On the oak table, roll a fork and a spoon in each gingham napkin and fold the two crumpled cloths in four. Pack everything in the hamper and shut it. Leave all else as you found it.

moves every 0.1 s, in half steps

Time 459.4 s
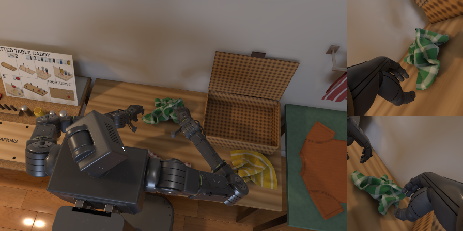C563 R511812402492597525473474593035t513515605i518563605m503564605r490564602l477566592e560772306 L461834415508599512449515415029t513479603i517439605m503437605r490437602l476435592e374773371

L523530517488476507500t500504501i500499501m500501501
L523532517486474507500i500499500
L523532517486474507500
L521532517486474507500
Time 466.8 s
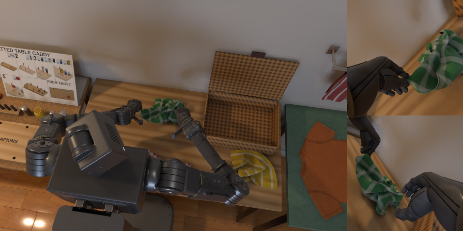C563 R511813402491596526471473592035t513515605i518563605m503564605r490564602l477566592e561772306 L460825419504599515472516405000t511455603i520451607m503465604r490462603l477460592e378774372

R497510484510484506500 L486440505512502495500
R497512482510482506500 L484432505514502495500
R497510480510482508500 L484428507514502495500e472476511
R497512480510482508500 L484426507514504495500
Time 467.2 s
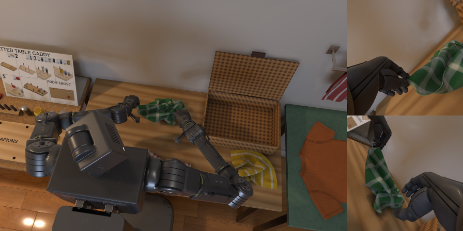C563 R511815399485594530463467587035t513515605i518563605m503564605r490564602l477566592e564769303 L458814421507597522471523407000t511455603i520452607m503465604r490462603l477460592e374771373

R497512480510480508500 L484426507514504495500
R497512480512480507500 L486426505514504495500
R499512480512480505500 L484428503514502495500
R499512480512482505500 L486428501516502495500
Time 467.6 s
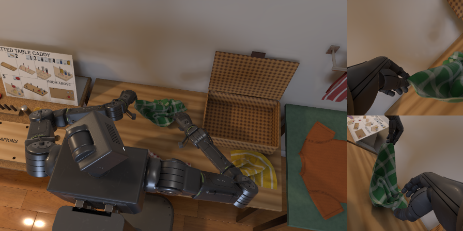C563 R510817397478591534456460580035t513515605i518563605m503564605r490564602l477566592e567764303 L456803422510595529470531410000t511455603i520452607m503465604r490462603l477460592e370768374

R497512482510482506500 L484428501518502495500
R497512480510480508500 L486426501518502493500e476478505
R497512482510480508500 L486428499518502493500e476476505
R499512482510482508500 L486428499518502493500e478476505
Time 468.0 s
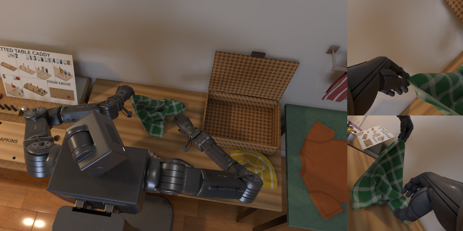C563 R510819394471588537449453572035t513515605i518563605m503564605r490564602l477566592e571758306 L454791422513592538470540413000t511455603i520452607m503465604r490462603l477460592e366764374

R499512480510482508500 L486426497520502493500e478478503
R501512480510482506500 L486426497520502493500
R499512480510482506500 L488428497520502493500
R499512480510482506500 L488432499518502493500
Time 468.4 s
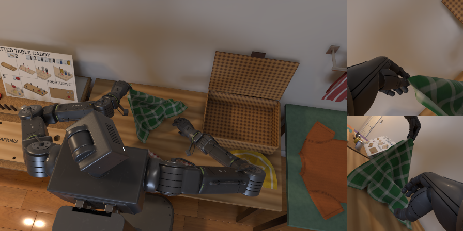C563 R510821391464585539444447564035t513515605i518563605m503564605r490564602l477566592e573753311 L452779423517586547471550419000t511454602i521452607m504468601r490462603l477460592e362761375

R497510482510482506500 L488438499516502495500m501505497
R497508484508484506500 L490446498514502495500
R497506488506488504500 L490456498t507481486i497517491
R496504490 L494474496506500498500t506483488
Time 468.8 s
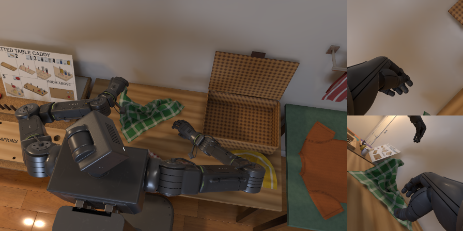C563 R509822389459582540441443557035t513515605i518563605m503564605r490564602l477566592e573752313 L451771423519583553471556422000t511444598i518460604m504467602r490462603l477460592e360759375

R498502494 L496486498504500498500
hold
Lt502519507i500498501m499491503r500496500l500496500
hold
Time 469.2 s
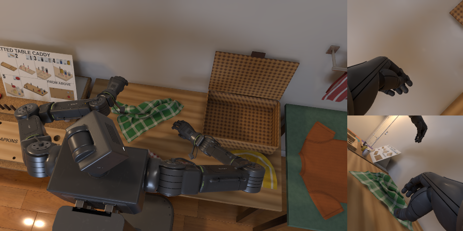C563 R509822389458582540440443556035t513515605i518563605m503564605r490564602l477566592e573752313 L451770423520582554472557423000t511446599i518459605m504467602r490460602l477459592e360759375

Li500498501
Lt502508503i499504499m500494503
Lt501508504i500504498m499493503
R496498500 Lt500512506i500502498m499492503
Lt499515507i501500498
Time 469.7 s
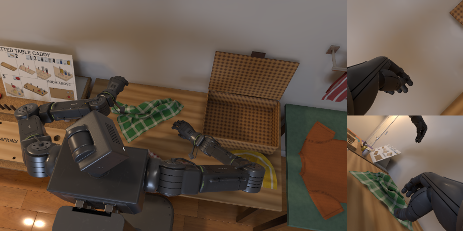C563 R509822389458582540440443556035t513515605i518563605m503564605r490564602l477566592e573752313 L451770423520582554472557423000t512447599i519460604m504466601r490458603l477456592e360759375

Lm498492503
Lt499518506i501497499m498492504
Lt499516505m498493503
Li501497500
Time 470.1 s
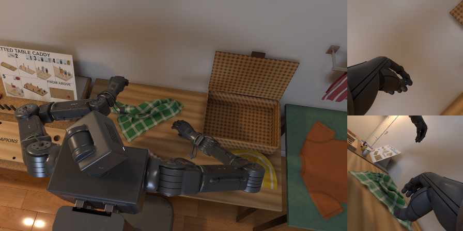C563 R509822389458582540440443556035t513515605i518563605m503564605r490564602l477566592e573752313 L451770423520582554472557423000t512451600i519460602m503463602r490458603l477456592e360759375

Lt498509504i501499500m499495502
R498494498e500492508 L498494496e500490502
R498482498e500480508 L498484496i501499501e500478502
R498466498e500464506 L498466498t498511503i501498501e500462502
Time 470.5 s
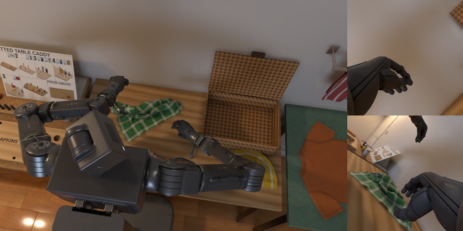C563 R509821389458582540440443556035t513515605i518563605m503564605r490564602l477566592e573751314 L451769423520582554472557423000t512451601i520460602m503462602r490457603l477456592e360758375

R498446498e502450502 L498448498t497511503i501498501e500450502
R498434496e502440500 L498434498i501498501e500442504
R498434496e502438500 L498434498t497509504i501499501m500496502e500440504
R500438498e500442500 L498436498e500442502
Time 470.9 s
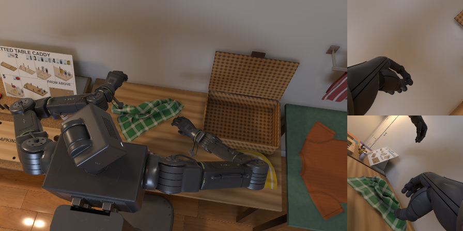C563 R509811389458582540441443556035t513515605i518563605m503564605r490564602l477566592e574742314 L451759423520582554472557423000t512451601i521460602m503462601r490457603l477456592e360749375

R500442498e500444502 L498442498t497508503e500444500
R498444498e498446502 L498444498t496510503i501498501e500446500
R498446498e498448502 L498446496t496511502m499496502e500446500
R498454498e496452504 L498454496t496510503e500448498
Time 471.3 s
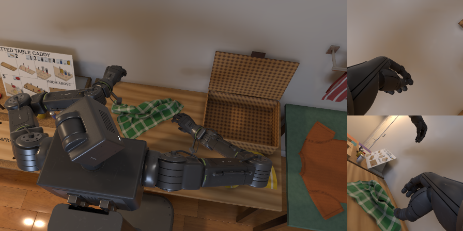C563 R509802389458582540440443556035t513515605i518563605m503564605r490564602l477566592e574733314 L451750423520582554472557423000t513452601i521459603m503462602r490458603l477456592e360740375

R498470498e496466504 L498470496e500462496
Lt496508503i501499500
R498494498 Lm500496502
hold
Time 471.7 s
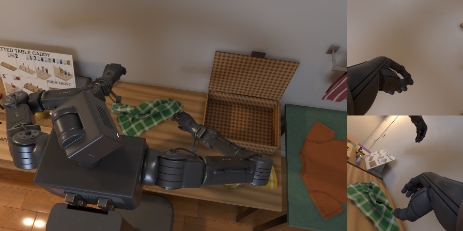C563 R509800389458582540440443556035t513515605i518563605m503564605r490564602l477566592e573729314 L451748423520582554472557423000t513452601i522460602m503462601r490458603l477456592e360736375

hold
R496494504498496498500t500498500i500502500m500502500r500502500l500502500 L498510490496502502500t496509503m499495502r500499500l499499500
R493490512496490494500 L497526478492506504500t495518505i501492501m499488503r499492500l499494500
R489486525493484488500 L496546466486510509500t495530506i502481502m498479503r500486500l499485501
R487484533493480484500 L496558458482512511500t495534505i501477501m498474502r500483500l499481500
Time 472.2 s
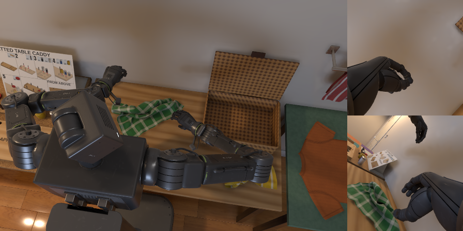C563 R508799391459583536437445555039t512514605i518565605m503565605r490566602l477567592e573727317 L451751420519584551469554422000t511461604i523453603m503454603r489451603l476451592e359736374

R488482537491478482500 L496566452480514511500t497525502i499482501m500481501r500483500l501483500
R488480539491476482500 L496570450478514511500t500513499i498490500m501490500l501490499
R488480539489476482500 L494572448478514511500t501505499i498496501l501494499e487506485
R490480538491476480500 L494572448478514511500t502502499i498498501e489504486
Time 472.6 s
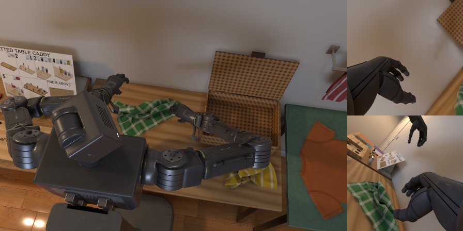C563 R506797397462589527426454548039t512514604i518565605m503565605r490566602l477567592e572721328 L450762413517590540460543419039t509487606i521435604m503435604r489435603l477434592e357738371

R490480536491476480500 L494572448478514511500i498500500
R488480537491476480500 L496572448478514511500t502500499i498500500m500500501
R488480537489476480500 L496574448478514511500
R488480539489476480500 L496572448479514513500
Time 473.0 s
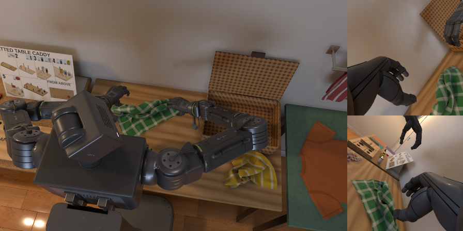C563 R505794403469593518416464540039t512514604i518565605m503565605r490566602l477567592e569713341 L449774404514595528451531418040t511487605i519434605m503434605r489434603l477432592e355739369

R488480539491476480500 L496574448479514513500i499500500
R488480539491478482500 L496572450479514513500t501500500
R488482535491478482500e455464562 L496568452480514511500m501500500e502508496
R487482533491480484500e458472554 L498562454480512509500e504506498
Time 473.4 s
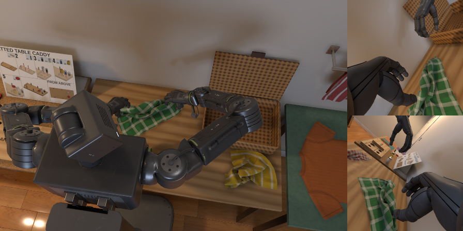C563 R503791409476597509408475530039t512514604i518565605m503565605r490566602l477567592e562705352 L449786396509598516443518420040t512487605i518434605m503434605r489434603l477432592e355742367

R489486527493482486500e464482542 L498552462484510509500
R493488520495488488500e471484531 L499542470486508507500
R497492512498492492500e481494521 L499526480
hold
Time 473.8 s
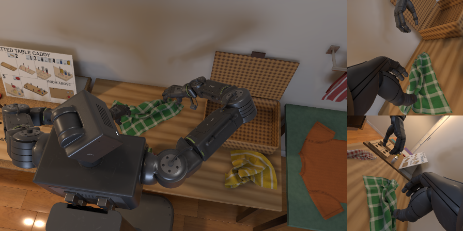C563 R502790413482598504404482523039t512514604i518565605m503565605r490566602l477567592e558702358 L448794391506600507439509422040t512487605i518434605m504434605r489434603l477432592e356743366

hold
hold
L498498498
hold
R498502498 L498502498
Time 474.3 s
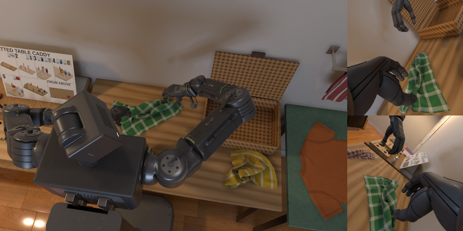C563 R502789413483598504404483522039t512514604i518565605m503565605r490566602l477567592e557702358 L448794391505600507438509422040t512487605i518434605m504434605r489434603l477432592e356743366

R498510498e498514502 L500510498e500510502
R498524498e498528502 L500526498e502524502
R500542496e498544502 L500542498e502540502
R500556498e496558502 L500556498e502552500
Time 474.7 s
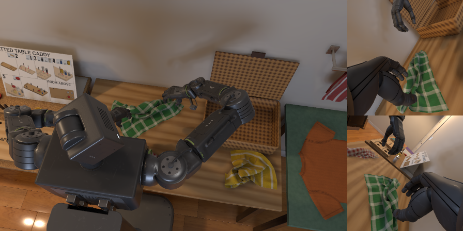C563 R502794413483598504404483522039t512514604i518565605m503565605r490566602l477567592e557705358 L448799391505600507438509422040t512487605i518434605m504434605r489434603l477432592e356746366

R500564498e496564504 L500562498e502558498
R498562498e496562504 L500562498e500558498
R498556498e496560502 L498558498e500556500
R500554498e498558502 L498556498e500556500
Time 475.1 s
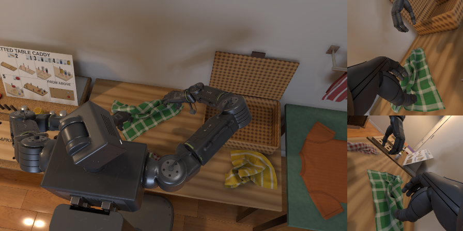C563 R502804413483598504404482522039t512514604i518565605m503565605r490566602l477567592e557715359 L448809391505600507438509422040t512487605i518434605m504434605r489434603l477432592e356755366

R500554498e498558502 L498554498e500556500
R500554498e498558502 L500554498e500556500
R500554498e498558502 L500554498e500554502
R500552498e498556502 L500554498e500554502
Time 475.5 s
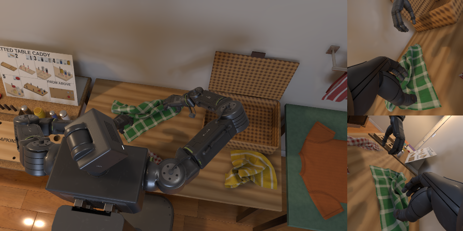C563 R502813413483598504404482522039t512514604i518565605m503565605r490566602l477567592e557724359 L448818391505600507438509422040t512487605i518434605m504434605r489434603l477432592e356764366

R500550498e498554502 L498552498e500554502
R500552496e498556502 L498552498e500556502
R498556496e498560502 L498556498e500558502
R498554498e498560502 L500554498e500558502
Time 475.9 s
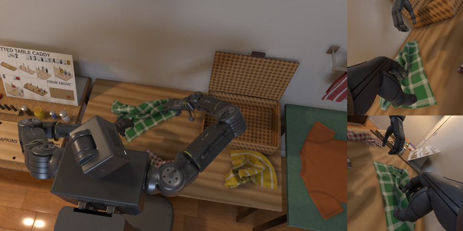C563 R502822413483598504404483522039t512514604i518565605m503565605r490566602l477567592e557733359 L448827391505600507438509422040t512487605i518434605m504434605r489434603l477432592e356773366

R498546498e500552500 L500546498e500554504
R500530498e500536500 L500530498e500538504
Re500518500
hold
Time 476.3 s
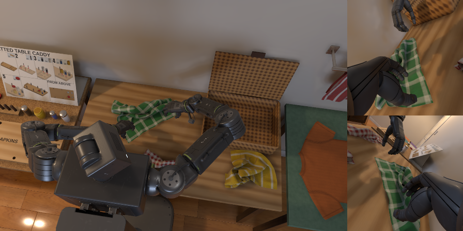C563 R502827413483598504404483523039t512514604i518565605m503565605r490566602l477567592e557739358 L448832391505600507438509422040t512487605i518434605m504434605r489434603l477432592e356780366

hold
hold
L502510502498504502500
L506518506498510502500
L510528510496514504500
